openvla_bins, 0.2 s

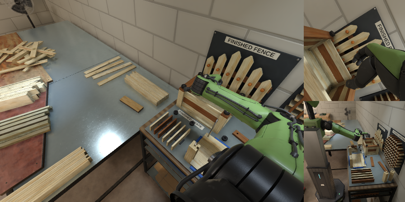R 335 -60 769, 54 49 68, 38 -87 32, 54, tips 15 12 125, 24 82 125, 6 81 125, -10 40 66. Base. Head -35 47. Camera 1622, 0 -68 -73

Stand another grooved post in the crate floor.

132 119 120 132 133 129 145 128 128 128 128 128 128 128 128 128 128 128 128 128 128 128 128 128
